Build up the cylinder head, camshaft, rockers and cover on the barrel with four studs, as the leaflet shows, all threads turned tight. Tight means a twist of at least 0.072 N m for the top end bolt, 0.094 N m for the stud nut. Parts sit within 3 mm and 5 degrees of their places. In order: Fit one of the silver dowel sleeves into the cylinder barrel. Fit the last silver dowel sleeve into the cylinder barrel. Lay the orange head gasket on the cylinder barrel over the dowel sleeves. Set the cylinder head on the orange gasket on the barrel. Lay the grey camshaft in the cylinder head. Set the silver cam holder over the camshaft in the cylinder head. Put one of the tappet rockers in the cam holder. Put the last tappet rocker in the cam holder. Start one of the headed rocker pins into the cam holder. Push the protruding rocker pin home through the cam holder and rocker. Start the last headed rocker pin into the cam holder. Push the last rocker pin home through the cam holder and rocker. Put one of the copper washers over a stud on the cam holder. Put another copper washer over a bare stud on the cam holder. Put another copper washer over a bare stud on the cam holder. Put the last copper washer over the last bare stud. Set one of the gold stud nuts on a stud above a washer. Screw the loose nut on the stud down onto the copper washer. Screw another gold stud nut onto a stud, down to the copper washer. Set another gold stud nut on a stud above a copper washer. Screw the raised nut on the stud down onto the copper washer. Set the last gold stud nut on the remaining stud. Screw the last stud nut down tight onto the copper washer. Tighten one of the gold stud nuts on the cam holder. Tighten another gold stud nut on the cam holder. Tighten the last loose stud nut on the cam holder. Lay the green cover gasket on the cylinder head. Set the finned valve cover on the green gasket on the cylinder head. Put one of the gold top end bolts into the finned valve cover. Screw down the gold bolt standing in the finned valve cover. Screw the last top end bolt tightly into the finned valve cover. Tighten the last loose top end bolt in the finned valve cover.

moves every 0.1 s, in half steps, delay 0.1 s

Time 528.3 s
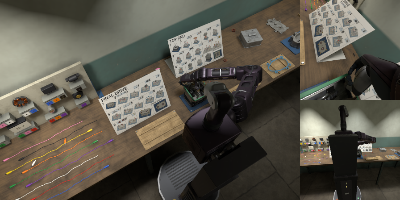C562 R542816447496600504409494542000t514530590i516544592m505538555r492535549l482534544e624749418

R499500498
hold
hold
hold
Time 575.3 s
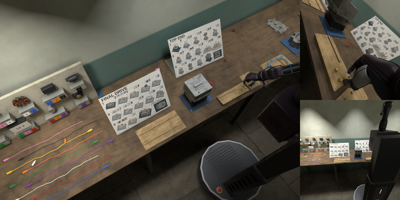C562 R652832456500600500414500551009t513524605i513554605m505537562r492534555l482533550e725748434

R499522498501506502500
R501542497501510502500
R501542497500508500500
R500530500
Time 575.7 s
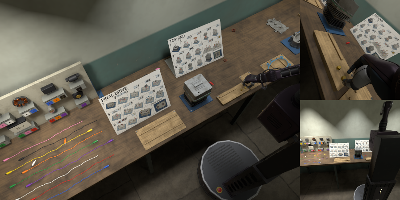C562 R652838456500600500416500554009t513524605i513554605m505537562r492534555l482533550e724751433

R499516498
hold
hold
hold
hold
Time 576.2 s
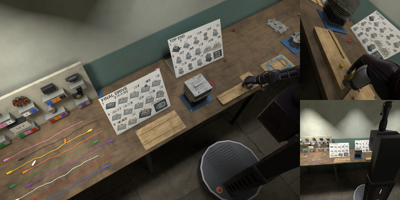C562 R653841456500600500416500555009t513524605i513554605m505537562r492534555l482533550e723754433

Rt500506500i500495500
hold
Ri500495500
Rt500505500i501494500
Rt500501500i500497500
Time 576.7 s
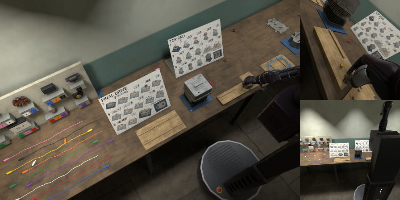C562 R653841456500600500416500555002t513529605i513550606m505537562r492534555l482533550e723754433

Rt501505498i501494498m500500499r500500499l500500499
Rt501510496i502491496m500500497r500500497l501500498
Rt501512496i502490496
Rt501512496i502490496m500500497l501500498
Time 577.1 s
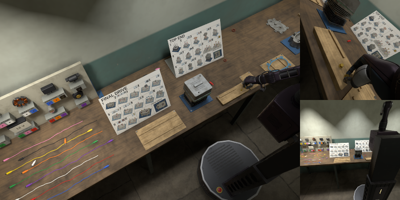C562 R653841456500600500416500555000t513530604i514548605m505537561r492534554l482533549e723754433

Rm500500497r500500498l501500498
Rr500500498
Rm500500497r500500498l500500498
R498496501
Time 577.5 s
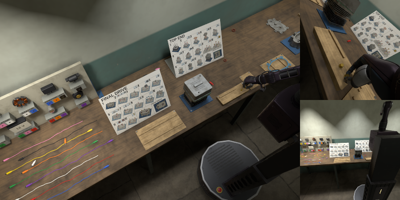C562 R653841456500600500416500555000t512530604i514548605m505537557r492534551l483533547e723754433

R498482501m500500498r500500498l500500498
R499468498t502511497m500500498r500500498
R498458496
R494454496m500500498r500501498l500501499
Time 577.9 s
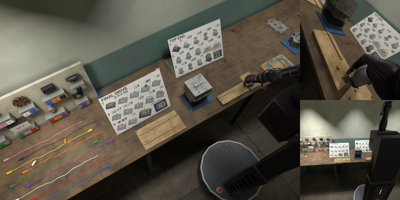C562 R652836456500600500416500555000t513530604i514548605m505537555r492534549l482533545e724752433

R476436492500494500500
R457416486500490500500e498460519
R445408481500488500500
R445408481500488500500i501489496m500501499r499501499l500501499
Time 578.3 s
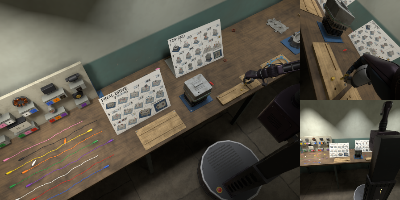C562 R646821454500600501414499551000t513531605i514548605m505537553r492534548l482534544e725745435

R445408481498486501500
R445408481500486500500
R441412481500486500500
R433418478499484498500
